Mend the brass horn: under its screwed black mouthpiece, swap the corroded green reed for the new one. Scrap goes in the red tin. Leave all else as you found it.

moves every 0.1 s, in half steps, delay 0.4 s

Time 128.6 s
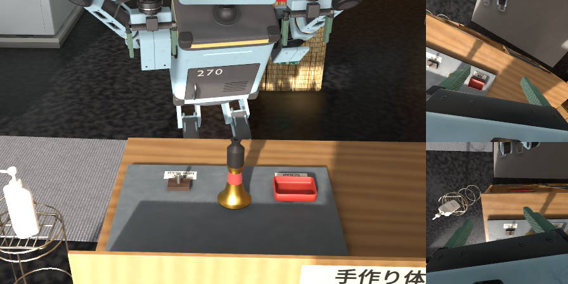C533 R452659618500600500598500520110e395625665 L559647614500600500598500519110e596629671

hold
B503501496
B509503484
B518507468
B528510453
B535511442
B539512434
B542513430
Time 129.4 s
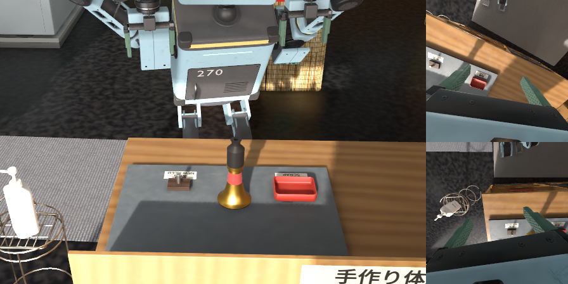C533 R449658618500600499599500517110e395625666 L557647610500600499599500515110e596629668

B542513430
B539513435
B534511442
B527509453
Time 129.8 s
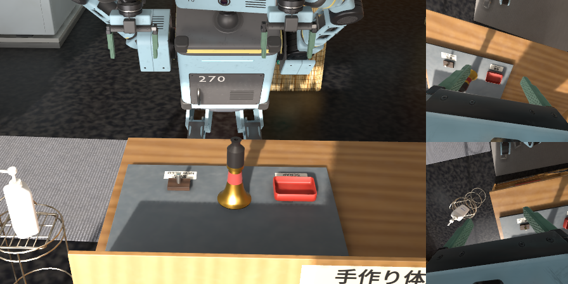C533 R437659614500600500600500498110e392625671 L541648587500600500600500497110e590629640

B518506468
B509503484
hold
hold
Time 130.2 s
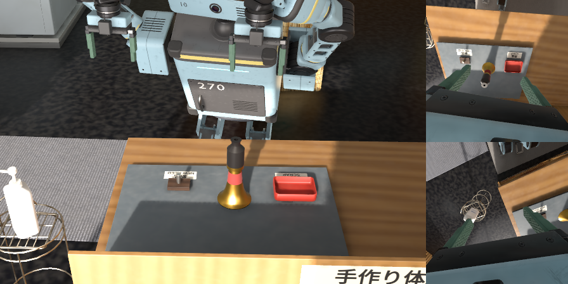C533 R423659612500600500598500480110e389625677 L520648566500600500598500479110e578629608

hold
hold
hold
hold
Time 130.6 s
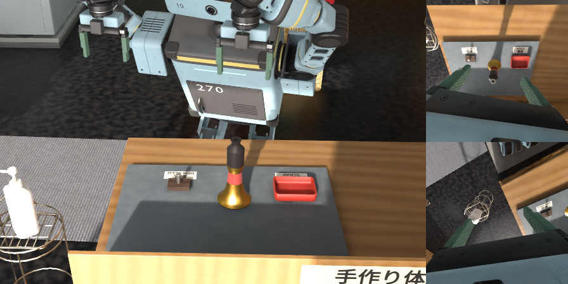C533 R420659612500600500597500475110e389625680 L515648562500600500597500474110e572629598

hold
R476516495487496500500 L500502497
R454534488474492501500 L499506494500502500500
R438544485466492502500 L496510495
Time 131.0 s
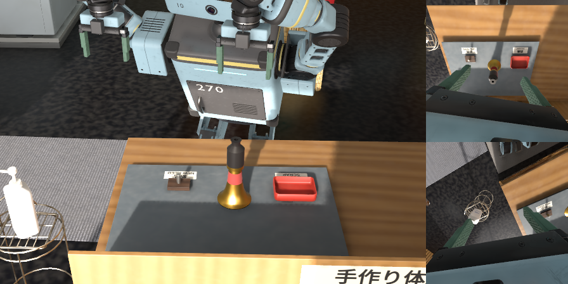C533 R420659612500600500597500475110e389625680 L515648562500600500597500474110e573629599

R434544485463492502500 L496510495500502500500
R435544486463490502500 L499510492500504500500
R437544484465490503500 L500510490
R435542483465490503500 L497514490500504500500
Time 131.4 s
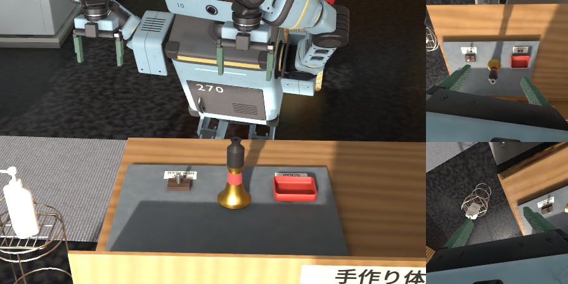C533 R413664611499599487598498479110e384629683 L515648562500600500596500474110e573630598

R435542483463490502500 L497514490
R437542484463490502500 L497516488500504500500
R435542486463490502500 L497516488500504500500
R437544484463490502500 L498516486500504500500
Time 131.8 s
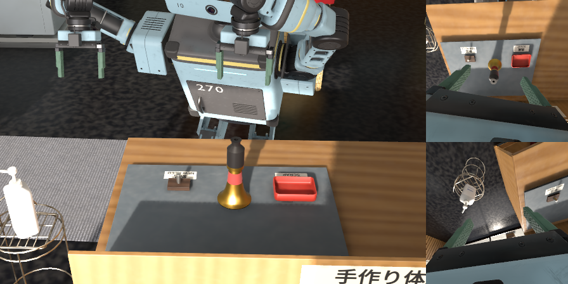C533 R399673607499592461599495487110e372645695 L515651560500600500596500471110e573631597

R439544484463492502500 L498516486500504500500
R441544482463492502500 L498516486500504500500
R445548480463492502500 L497516488500504500500
R454554475463492502500e522600527 L497516488500506500500
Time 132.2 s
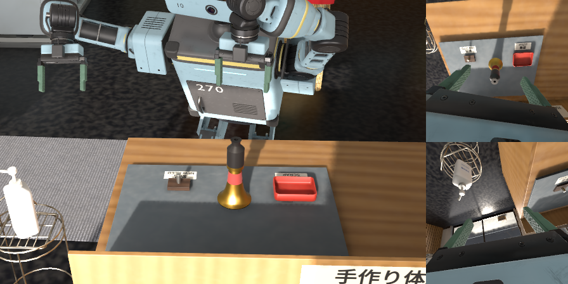C533 R385682604502578437600494496110e365670704 L514654557500600500595500469110e572633596

R467556470463490502500 L498516486
R500550464465490503500 L498516486500504500500
R536540462466492502500 L498516486500504500500
R571528463479496501500 L498516486500504500500
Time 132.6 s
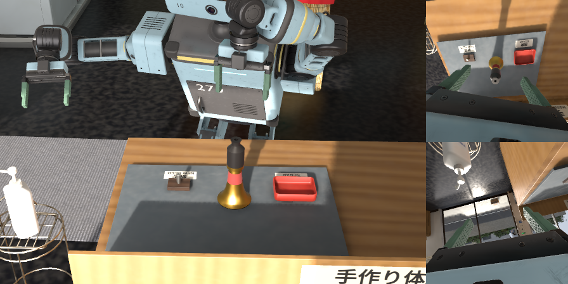C533 R372693600506557418600496504110e365697710 L513658554500600500594500465110e572635594

R592518465492498501500 L498516486500504500500
R601506469 L498516486500504500500
R601502474 L498514486500504500500
R590498478501500498500 L499512489500504500500
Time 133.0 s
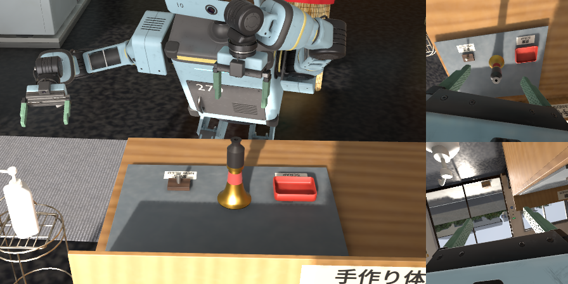C533 R375703592511536407599500511110e370713714 L513661551500600500593500463110e571637593

R577496481e493506447 L497512490500504500500
R573496483e511562433 L497512490500504500500
R587498478e525584408 L497512488500504500500
R594496476 L497512488500504500500
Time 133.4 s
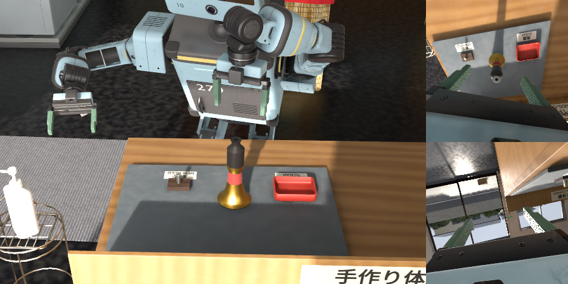C533 R396704585511534407599501512110e367708708 L512664548500600500591500460110e570639591

R563494483 L499508492
R524498495
hold
R499500502500498500500
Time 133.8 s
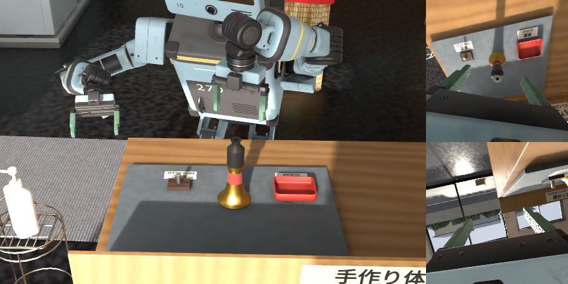C533 R414704580511534407599500512110e369717693 L512667546500600500590500457110e569640590

R498500499
hold
hold
Re487474507 L500500500
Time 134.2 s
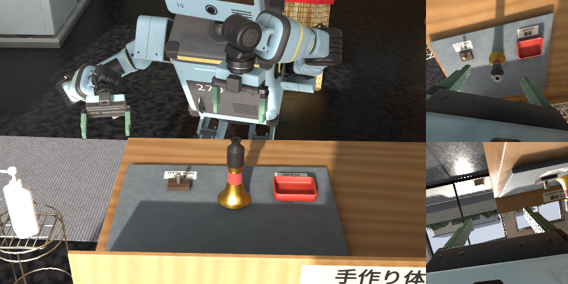C533 R420703579511534407599500512110e372722683 L511667546500600500590500456110e568641590

Re475448513
Re473440515
Re477442513
Re481446511
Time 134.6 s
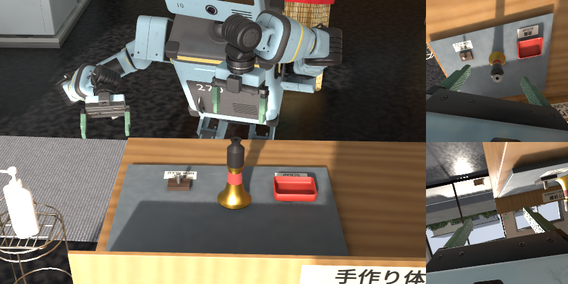C533 R420703579512534407599500512110e372722684 L512668545500600500590500456110e568641590

R499502502e486452509
Re490456507
Re491460506
Re492462504
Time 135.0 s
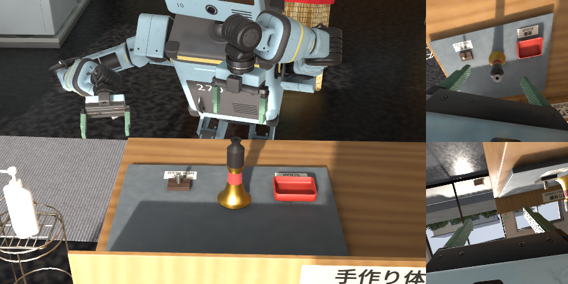C533 R420703579511534407599500512110e367710686 L512668545500600500590500456110e568641590

Re494470505
Re496472502
Re496472502
Re498472499
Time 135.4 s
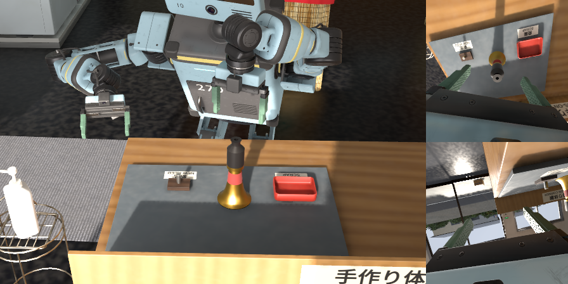C533 R419703579511534407599500512110e364700688 L512668545500600500590500456110e568641590

hold
Re498482503
Re498478503
Re498476503
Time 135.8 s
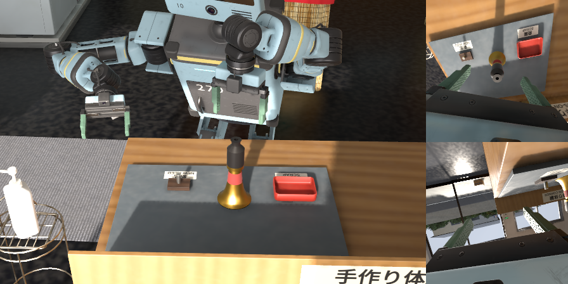C533 R420703579511534407599500512110e363694688 L512668545500600500590500456110e568641590

Re498476499
hold
R499500502e501484498
R499500502501500498500
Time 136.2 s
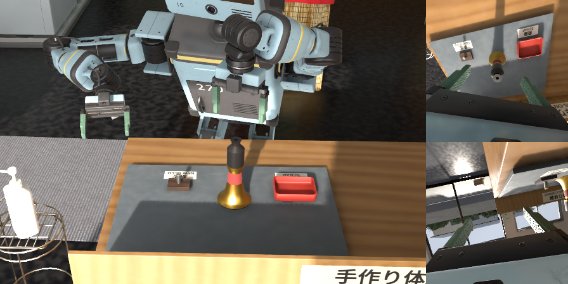C533 R420703579512534407599500512110e363689689 L512667545500600500590500456110e568641590

hold
hold
hold
hold
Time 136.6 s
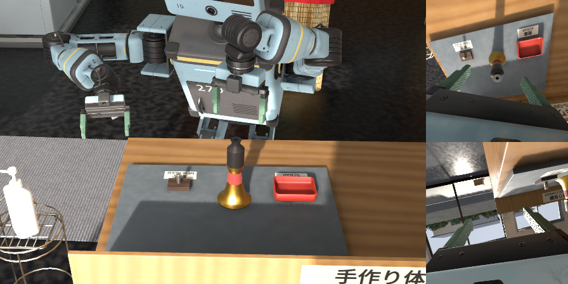C533 R419703579511534407599500512110e362685689 L511667545500600500590500456110e568641590

R546498490 L499506494500502500500
R590496478 L497512488500504500500
R610496471 L498516483500504500500
R609496473e537500370 L498514483500504500500
R608492474e552496369 L497510488500504500500
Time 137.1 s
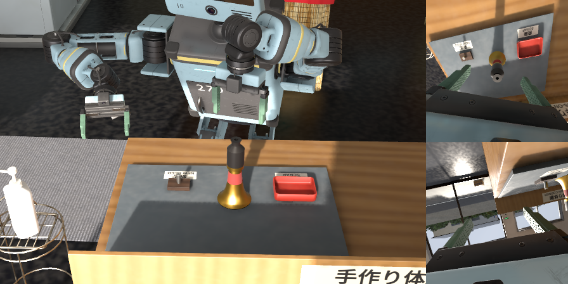C533 R419703579512534407599500512110e362685689 L512668545500600500590500456110e568641590

R605492475e562496376 L497510490500504500500
R606496473e573498382 L499510489
R606496473e585498389 L499508489498502499500
R605494475e592496399 L499506492
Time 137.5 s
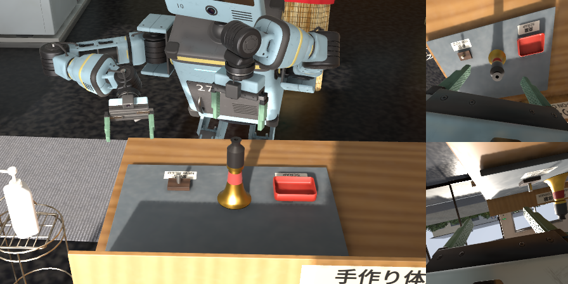C533 R441702574512534407599500512110e367686664 L511670542500600501589500454110e566643589

R605494475e592496412 L498506493499502502500
R605498472e597498423 L499506492
R606502467e599500433 L499504492500502500500
R602510465e602504442 L498506493500504500500
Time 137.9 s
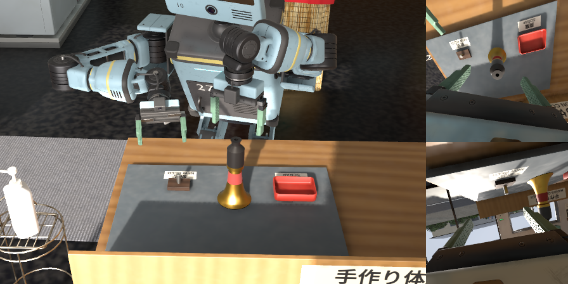C533 R464701568511534407599499512110e382685638 L510672540500600500588500452110e565644588

R598516461e596508453 L498506493
R586528457499500502500e587516466 L499504492500502500500
R570536455e571522476 L498504493
R543538460e545520487 L499504494
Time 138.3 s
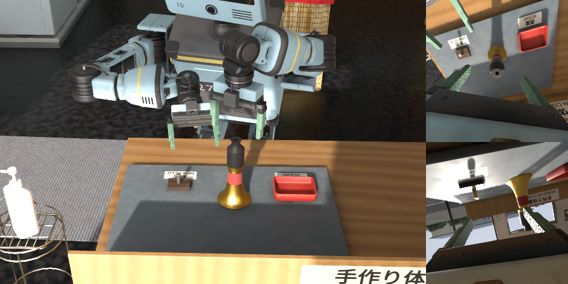C533 R487700561511534407599499512110e403684621 L510673538500600500587500451110e564645588

R520534470 L499506494500502500500
R507518485
hold
hold
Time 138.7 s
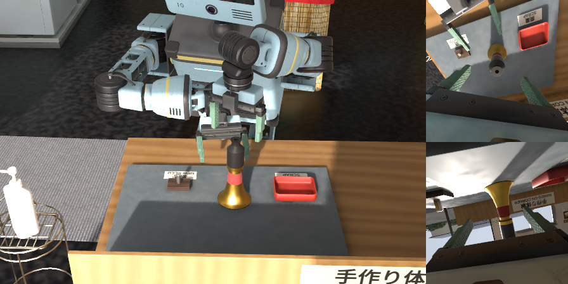C533 R506706552511534407599500512110e423687612 L510674537500600500586500449110e562645588

hold
R500492480 L500522503
R505484461500500500481 L500544503500500500482
R507486455 L502550501
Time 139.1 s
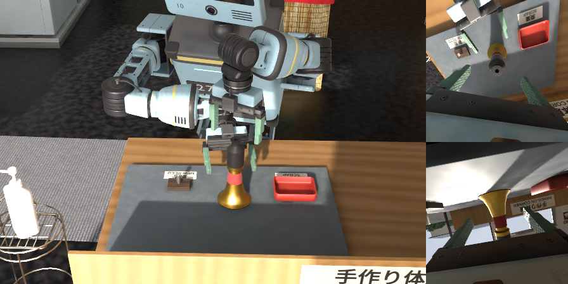C533 R508710548511534407599500512110e426690611 L510675536500600500586500448110e562646587

R506490459500500500471 L500546503500500500468e520512493
R505494464 L500542503e518512493
R505498464500498500477 L499542502500500500478e515514494
R504500462 L500542500
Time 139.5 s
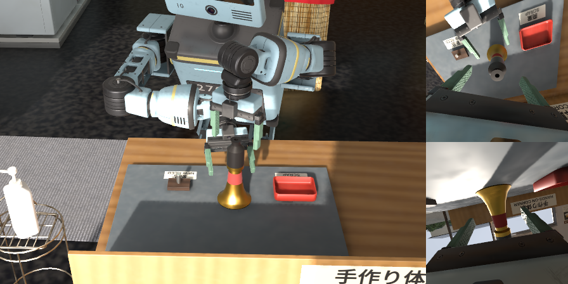C533 R509708543511534407599500512093e427689611 L510681536500600500586500448097e564648586

R504500465500500500500 L500538500
R503500480 L500522500
hold
L500500500
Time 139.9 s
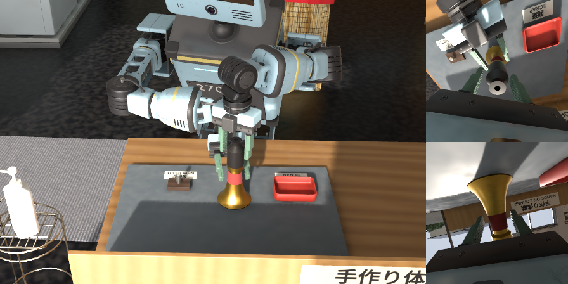C533 R510707534512534407599500512054e430689610 L510690537500600500586500448056e568651585

R499500502500500500472
hold
hold
hold
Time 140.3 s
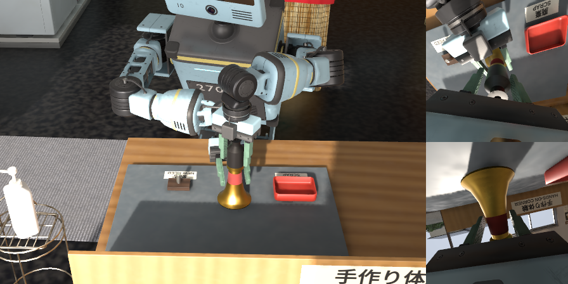C533 R510707531511534407599500512054e432689610 L510694537500600500586500448056e570653584

hold
R500502500
R500504500
hold
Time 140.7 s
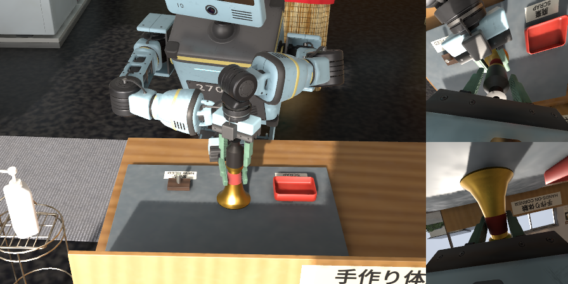C533 R510707531511534407599500512040e432689610 L510694537500600500586500448056e570653584

hold
L498500499500500500494
L497500498500500500476
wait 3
L498502499500492500500
L498502499500452500500
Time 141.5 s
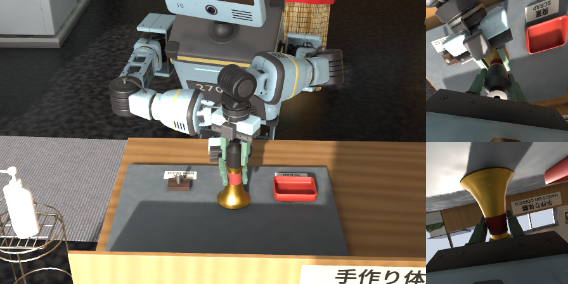C533 R510707531511534407599500512040e432689610 L509694537500600500586500448043e569653584

L500500497500408500500
L500500497500386500500e498486506
L500500497500382500500
L500502497500384500500
L501500498500384500500
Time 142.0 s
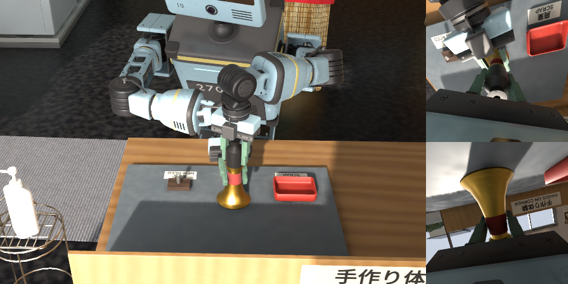C533 R510707531512534407599500513040e432689610 L509694537500600500592500461043e569653584

L501500498500384500500e497484508
L501500498500384500500
L501502498501384498500
L501500498501384498500e494484508
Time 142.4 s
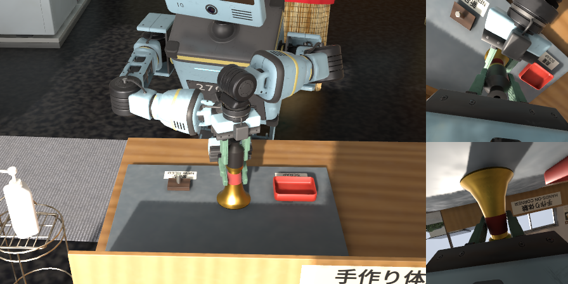C533 R510707531512534407599500512040e432689610 L509694537500600500591500542043e569651585

L501500498500384500500
L500502500500384500500
L500502500501386498500e491484511
L500500500501386498500
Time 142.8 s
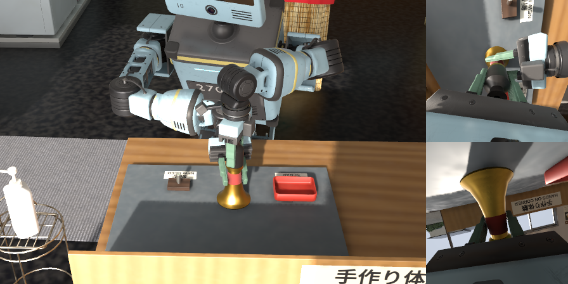C533 R510707531511534407599500512040e432689610 L509694536500600500526500596043e568648586

L502500501500384500500
L502500501500384500500
L500500500501386498500e486482512
L500502500503386500500
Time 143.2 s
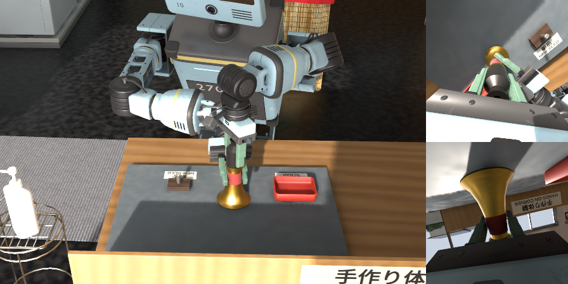C533 R510707531511534407599500512040e432689610 L509694536500600500444500583043e567644588

L500500500500384500500
L500500500500384500500
L500500500502386501500e485482513
L500500500500388500500
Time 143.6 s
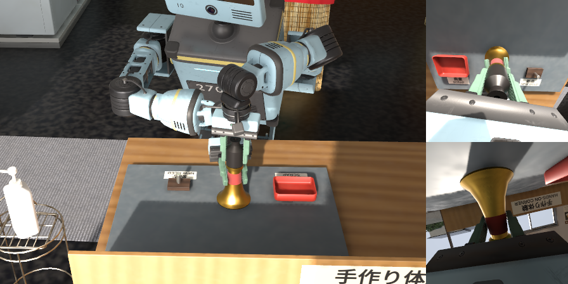C533 R510707531511534407599500512040e432689610 L509694536500600500401500511043e565641590

L500500500501392498500
L500500500502396501500e494496501
L500500500500394500500
L500500500500392500500
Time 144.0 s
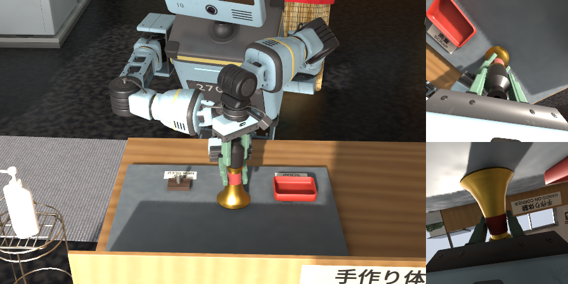C533 R510707531511534407599500512040e432689610 L509694536500600500427500432043e562637593

L498500499500420500500
L498500499502466501500
L500502497502492501500
hold
